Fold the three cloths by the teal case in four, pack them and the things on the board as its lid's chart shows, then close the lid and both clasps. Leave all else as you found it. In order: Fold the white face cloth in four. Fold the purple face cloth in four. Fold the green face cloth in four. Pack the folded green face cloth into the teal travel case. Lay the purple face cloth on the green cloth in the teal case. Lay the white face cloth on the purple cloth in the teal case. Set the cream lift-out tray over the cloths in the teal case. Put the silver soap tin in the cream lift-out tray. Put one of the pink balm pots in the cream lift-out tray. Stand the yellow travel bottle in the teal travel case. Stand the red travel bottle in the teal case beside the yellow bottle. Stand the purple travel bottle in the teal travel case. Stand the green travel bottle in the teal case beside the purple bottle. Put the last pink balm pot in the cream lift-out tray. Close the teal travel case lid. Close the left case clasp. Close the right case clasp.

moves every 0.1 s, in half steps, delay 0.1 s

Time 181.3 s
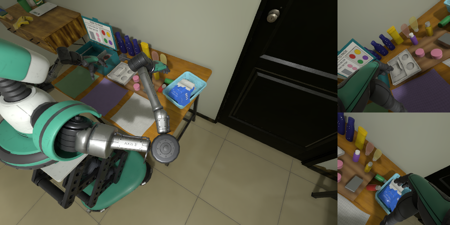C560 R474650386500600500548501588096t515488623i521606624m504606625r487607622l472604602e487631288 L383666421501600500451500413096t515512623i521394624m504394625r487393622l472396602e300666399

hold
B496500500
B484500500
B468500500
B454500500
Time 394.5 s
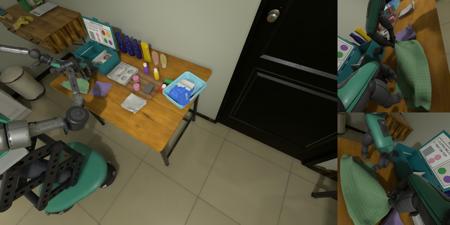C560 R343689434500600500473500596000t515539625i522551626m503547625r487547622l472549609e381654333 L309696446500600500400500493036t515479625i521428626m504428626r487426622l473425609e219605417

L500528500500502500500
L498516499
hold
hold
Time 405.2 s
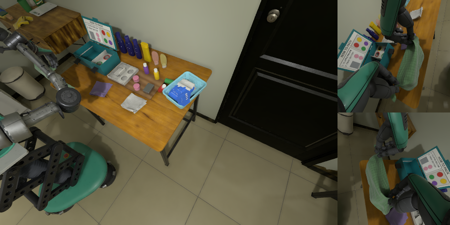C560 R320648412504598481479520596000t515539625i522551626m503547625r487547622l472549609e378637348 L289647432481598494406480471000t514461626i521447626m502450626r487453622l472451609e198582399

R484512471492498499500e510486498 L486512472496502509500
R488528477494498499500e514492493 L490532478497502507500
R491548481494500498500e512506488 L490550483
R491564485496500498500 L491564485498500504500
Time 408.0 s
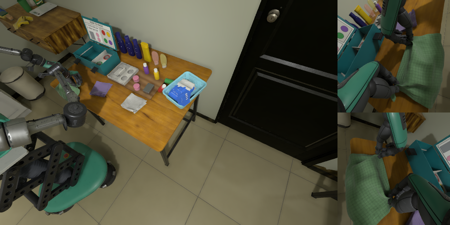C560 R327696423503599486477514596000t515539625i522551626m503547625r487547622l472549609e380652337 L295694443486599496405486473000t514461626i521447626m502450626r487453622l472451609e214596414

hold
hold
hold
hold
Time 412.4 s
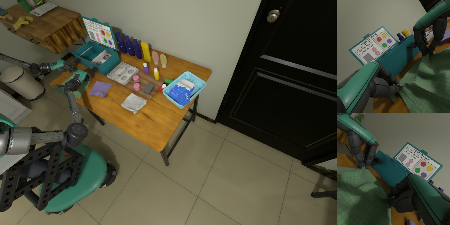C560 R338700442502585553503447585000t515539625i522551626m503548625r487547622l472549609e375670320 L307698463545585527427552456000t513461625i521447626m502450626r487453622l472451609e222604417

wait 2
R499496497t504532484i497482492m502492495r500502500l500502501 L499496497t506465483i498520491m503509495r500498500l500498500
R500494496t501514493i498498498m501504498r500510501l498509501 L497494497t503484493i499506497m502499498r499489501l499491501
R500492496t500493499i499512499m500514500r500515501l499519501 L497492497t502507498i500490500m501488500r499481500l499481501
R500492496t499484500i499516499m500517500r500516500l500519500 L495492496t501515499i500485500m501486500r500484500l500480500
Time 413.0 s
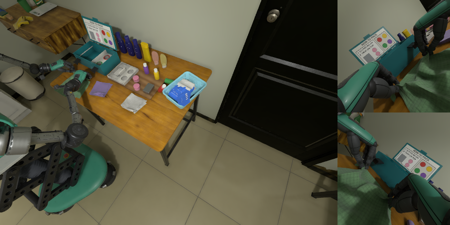C560 R337699442502585553503447585000t516540624i522553626m504549625r487550622l472552610e374670319 L307698463545585527427553456000t514460625i521447626m503449626r487450622l472448609e222604417

R501492494t499480502i500516499m500515500r501510499l502513499 L495492496t501518500i500483500m502486499r501492499l501487499
R501494494t500488501i500509500m500510500r500508499l501506499 L495494496t500512501i500490499m501490500r501493500l501494499
Rt500496500r500506500l501503499 Lt500504500i500497499
R498498499i500499500 L500498500r500496500
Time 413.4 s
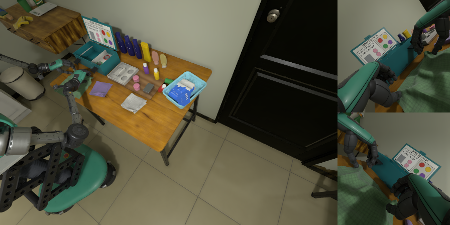C560 R338698441502585553503447585030t515524624i521570625m504568625r488566621l472570609e375670318 L306697463545585527427553456029t515476624i521430626m504433625r487434622l472429609e220603417

Rt500501500 Lt500499500
hold
R501496498 L498498499
R499486493 L497490497
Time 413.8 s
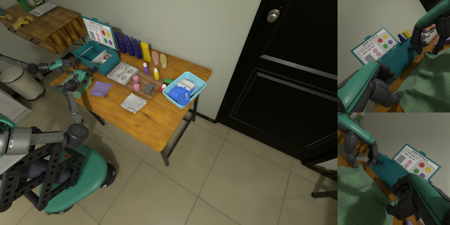C560 R337698441502585553503447585030t515524624i521569625m504570625r487570622l473572609e375670318 L306696463545585527427553456030t515476624i521430625m504430625r488430622l472428609e220603417

R497474488 L492482492
R495462481 L488470488
R498456475497502501500e524484495 L483464489
R500456474488504502500 L483460489497500503500
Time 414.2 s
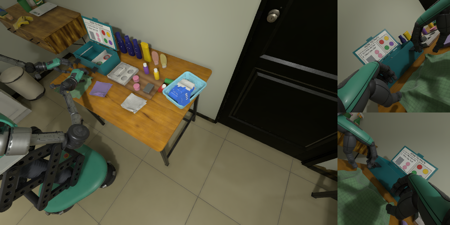C560 R337691437502585553503447585030t515525624i521569625m504570625r487570622l473572609e378668317 L304691461545585528427553456030t515476625i521430625m504430625r488430622l472428609e216599415

R501460477480506502500 L481460488495498507500
R500464478475506502500 L481460490493496510500
R502466479474506504500 L479460489492496514500
R505470478474508504500 L478460491490496513500
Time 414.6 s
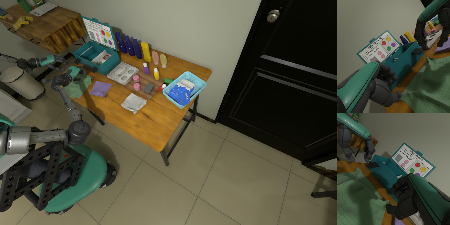C560 R337684432503591541507459591030t515525624i521569625m504570625r487570622l473572609e381664319 L300684459540588525426548453030t515476625i521431625m504430625r488430622l472428609e211593412

R508472477475508502500 L478460491490494513500
R509476478475508502500 L477462492490494513500
R511478479475508502500 L477460492492496514500
R513484479473508502500 L475462494492496514500
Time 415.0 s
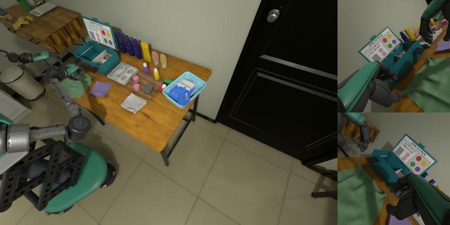C560 R339679427502597524514476596030t515525624i521569625m504570625r487570622l473572609e383660324 L295676456531593520423537448030t515476625i521431625m504430625r488430622l472428609e210582406

R514486482475506502500 L475464494492496514500
R513492486480506502500 L478470495493496512500
R511496489486504503500 L484478497494496508500
R507498494491502501500 L490488498496498505500
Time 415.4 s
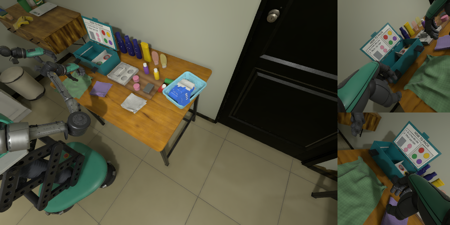C560 R342677423501600507519493598030t515525624i521569625m504570625r487570622l473572609e383657328 L290669455522596515422527443030t515476625i521431625m504430625r488430622l472428609e210572399

hold
hold
hold
hold
L496498500
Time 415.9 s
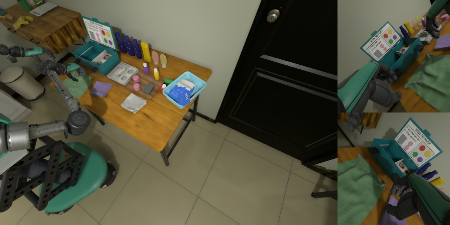C560 R342677422501600505519495598030t515525624i521569625m504570625r487570622l473572609e383657329 L289669455521597514422526443030t515476625i521431625m504430625r488430622l472428609e210571399

L488498502498500499500
L478496501496500500500
L470496500494498499500
L464498498494498499500
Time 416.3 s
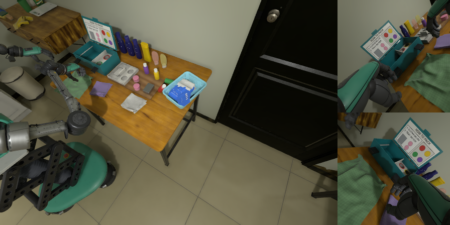C560 R342677422501600505519495598030t515525624i521569625m504570625r487570622l473572609e383657329 L285668455521597512422524442030t515476625i521431625m504430625r488430622l472428609e204574397

L458502495491500501500
L453506493488500502500e433546478
L452514490488498503500e431560477
L455522489488498503500e433572478
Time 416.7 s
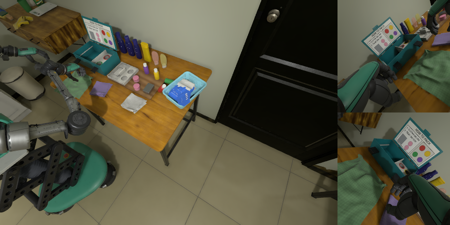C560 R342677422501600505519495598030t515525624i521569625m504570625r487570622l473572609e383657329 L276670453521598505422519440030t515476625i521431625m504430625r488430622l472428609e191583393

L461528485487498505500e438582478
L468534484487498505500e446594479
L479542482488496508500e459606485
L494546484490496509500e473612491
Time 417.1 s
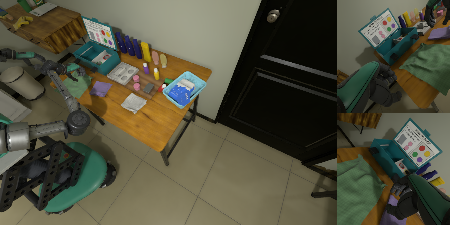C560 R342677422501600505519495598030t515525624i521569625m504570625r487570622l473572609e383657328 L270676450518598497423512438030t515476625i521431625m504430625r487430622l472428609e182597390

L508544486492496509500
L522542490493496510500e504618502
L534538493495494511500e520616509
L548528494498494510500
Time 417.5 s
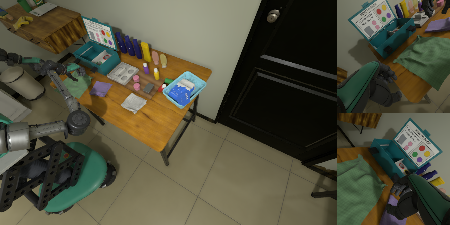C560 R342677422501600505519495598030t515525624i521569625m504570625r487570622l473572609e383657328 L272685447511599492424503435030t515476625i521431625m504430625r487430622l472428609e179620389

L554520497502494512500
L559508499504494510500
L564500499505492509500e560576521
L563492501506492507500e563566520
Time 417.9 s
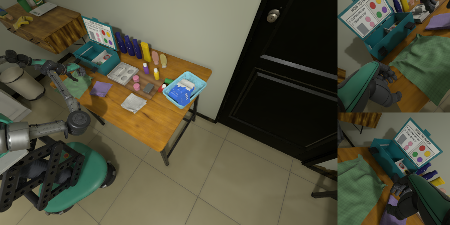C560 R342677422501600505519495598030t515525624i521569625m504570625r487570622l473572609e383657329 L285688447504600493428498431030t515476625i521431625m504430625r487430622l472428609e191644393

L558486501508492506500e559552519
L552484500509492504500e554538516
L545484497507492503500e547530513
L534484497506494502500e537520511
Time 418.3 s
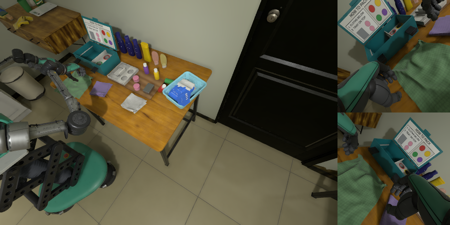C560 R342677422501600505519495598030t515525624i521569625m504570625r487570622l473572609e383657329 L295686447501600498431499427030t515476625i521431625m504430625r487430622l472428609e200652396

L522488499e525512508
L512494498
hold
L500498500
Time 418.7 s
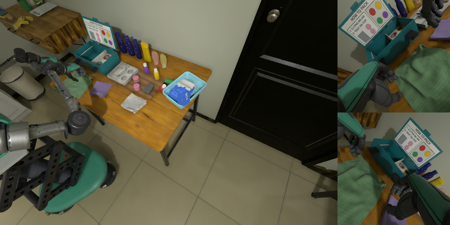C560 R342677422501600505519495598030t515525624i521569625m504570625r487570622l473572609e383657329 L299684447500600500433500426030t515476625i521431625m504430625r487430622l472428609e205655398

L500498500
hold
R498504504t500498500i500502500m500502500r500502500l500502500 L500502500t500502500i500498500m500498500r500498500l500498500
R496512514499500502500 L500510500
R492526525497500501500 L501522498
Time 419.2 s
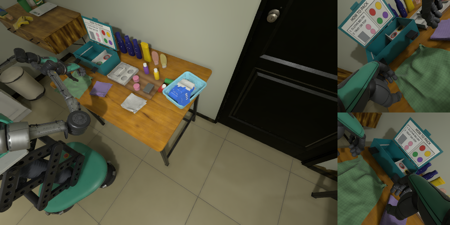C560 R342678423501600505519495598032t515524624i521570625m504571625r487571622l472573609e383657329 L299684447500600500433500426032t515477625i521430625m504429626r487429622l472427609e205655398

R488540534496498500500 L501532498
R487552536495498502500 L498538499502498501500
R489558530495498502500 L497540501
R492562518496498500500e484508506 L498542499
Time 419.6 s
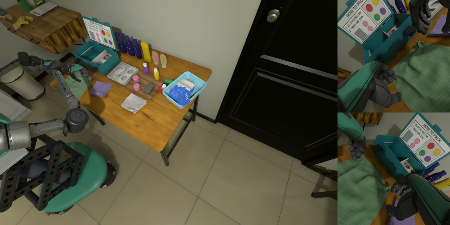C560 R340687430500600501518499598034t515523624i521571625m504572625r487572622l472574609e378658332 L299691447500600500433500425034t515478625i521429625m504428626r487428622l472426609e205657396

R496564509e490510498 L501540498
R498560506 L501538498
R499548502 L500530500
R500532500 L500518500
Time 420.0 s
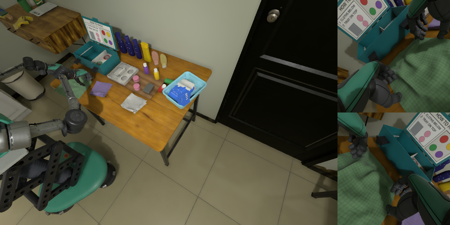C560 R339700432500600499517501599034t515523624i521571625m504572625r487572622l472574609e375660333 L299699447500600500434500425034t515478625i521429625m504428626r487428622l472426609e205659394

R500516500 L498508499
hold
L500500500
hold
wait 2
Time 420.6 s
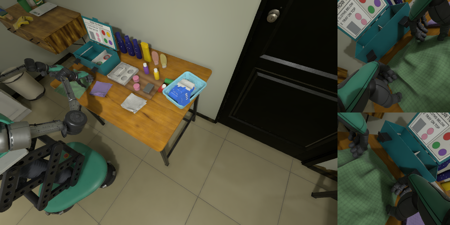C560 R339703432500600500517500599034t515523624i521571625m504572625r487572622l472574609e375662332 L299701447500600500434500425034t515478625i521429625m504428626r487428622l472426609e205660394

R501500498 L500500500
R501504498 L500504500
R500506500 L501506498
R500506500 L501506498
R500506500 L500506500
R500508500 L498506499
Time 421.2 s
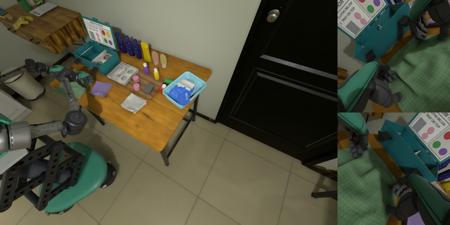C560 R339704432500600500517500599034t515522624i521571625m504572625r487572622l472574609e375662332 L299702447500600500434500425034t515478625i521429625m504428625r487428622l472426609e205660393

L498508499
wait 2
Rt501501500m500499500r500498500l500498500 Lt500498500i500501500m500502500r500502500l500502500
Rt500505500i500496500m500496500r500494500l500494500 Lt500495500i500504500m500505500r500505500l500505500
L500506500r500505500l500505500
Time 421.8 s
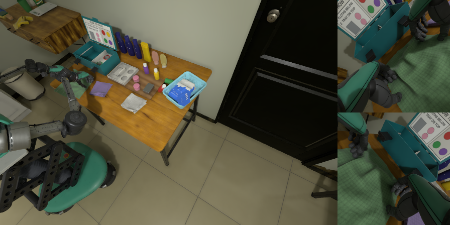C560 R339704432500600500517500599034t515522624i521571625m504571625r487572622l472574609e374662332 L299702447500600501434501425034t515478624i521429625m504429625r487428622l472427609e205660393

R500508500497500501500i500496500m500496500r500494500l500495500 Lt500495500i500505500m500505500r500505500l500505500
Rt501504500i500496500m500496500r500494500l500495500 Lt500495500i500505500m500505500r500505500l501505500
R502506501t501504500i500496500m500496500r500494500 Lt500495500i500505500m500505500r500505500l501505500
Rt501504500i500496500m500496500r500494500l500495500 Lt500495500i500505500m500505500r500505500l500505500
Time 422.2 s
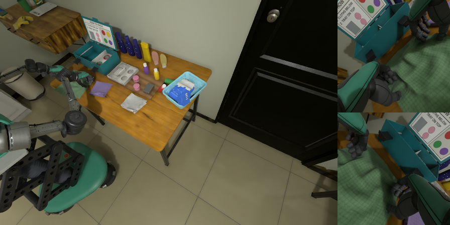C560 R339704432499600499517501599026t514526624i521566625m504566625r487564622l472566609e374662332 L299702447500600501434501425024t515473625i521434625m504435625r487435622l472433609e205660393

Rt501505500i500496500m500496500r500494500l500496500 Lt501494500i500505500m500505500r500505500l500505500
Rt501505500i500496500m500496500r500494500l500496500 Lt501494500i500505500m500505500r500505500l500505500
R502508501t500505500i500496500m500496500r500494500l500496500 Lt501493500i500505500m500505500r500505500l500505500
Rt500505500i500496500m500496500r500494500l500496500 Lt501493499i500505500m500505500r500505500l500505500
